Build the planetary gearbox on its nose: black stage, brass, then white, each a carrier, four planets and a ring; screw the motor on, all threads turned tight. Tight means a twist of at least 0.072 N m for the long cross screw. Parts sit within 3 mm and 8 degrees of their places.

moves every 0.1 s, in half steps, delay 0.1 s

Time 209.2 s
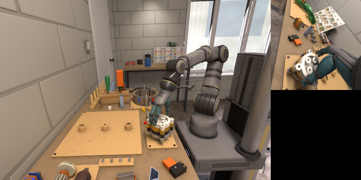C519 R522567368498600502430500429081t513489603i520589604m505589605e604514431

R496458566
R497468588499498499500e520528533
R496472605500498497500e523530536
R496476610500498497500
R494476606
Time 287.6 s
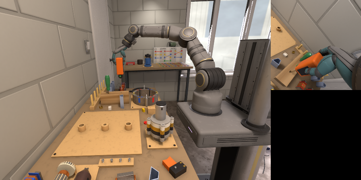C519 R471526469500600500401500490035t519513605i520561605m508560605e569491447

R495518486507500499500
R496520490
R497518494
R499512499
hold
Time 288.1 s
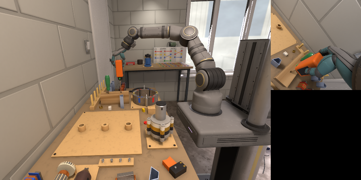C519 R470529467500600504400500490035t519513605i520561605m508560605e570490446

hold
hold
hold
R500510497
R500522497
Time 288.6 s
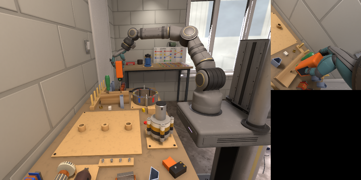C519 R470531467500600504400500490035t519513605i520561605m508560605e570490446

R501538499
R500550500
R500556500
R500556500
R500548500
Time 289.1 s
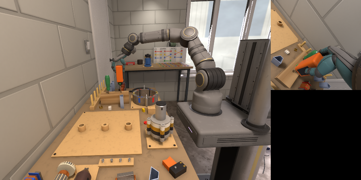C519 R470539467500600504400501490035t519513605i520561605m508560605e571491447

R500538500
hold
hold
hold
hold
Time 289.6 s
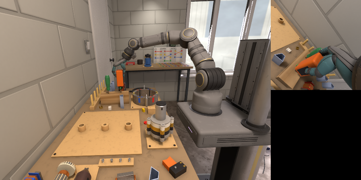C519 R470545467500600504401500490035t519513605i520561605m508560605e571492448

hold
R500502500t500524494i499489497m498489496
Rt499500500i500499500m500499500
Rt500499500i500501500m500501500
Rt500499500i500502500m501502500
Rt500499500i500502500m501502500
R499496499i500503500m500502500
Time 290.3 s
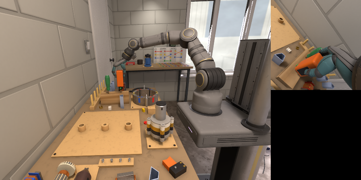C519 R470545467500600504400500490041t519509605i520563605m508562606e571492449

R499484499t498495499i500508500m499507499
R499466499t496492499i500513500m499512499
R500444500t496489500i500516500m499516500
R501428499t496487500i500514500m499517500
R501424499m499512500
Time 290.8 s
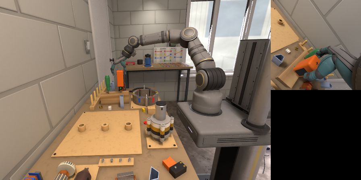C519 R470542467500600504400501490061t516502604i520576606m507574605e571491448

R504430496i500504500
R514446492m499502500
R526460484
R543474476
R556484470e557464464
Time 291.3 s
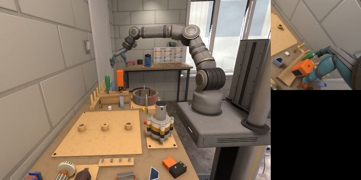C519 R473529465500600505400500490081t513493604i520586605m505586605e572489445

R561492468e560464458
R556496470
R539498477
hold
hold
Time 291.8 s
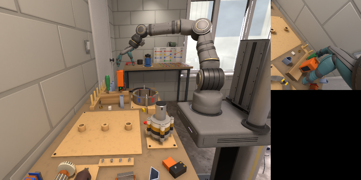C519 R483527460500600505400500490081t513493604i520586606m505586605e582483438

hold
hold
hold
hold
hold
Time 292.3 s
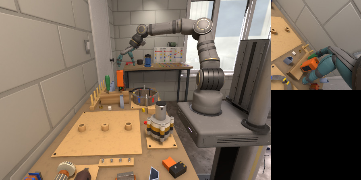C519 R484527459500600505401500490081t513493604i520586606m505586605e583482438

hold
hold
hold
hold
hold
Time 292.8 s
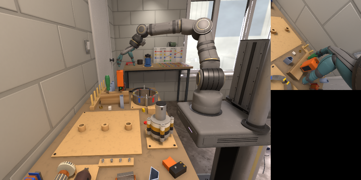C519 R484527459500600504401500490081t513493604i520586606m505586605e583482438

done
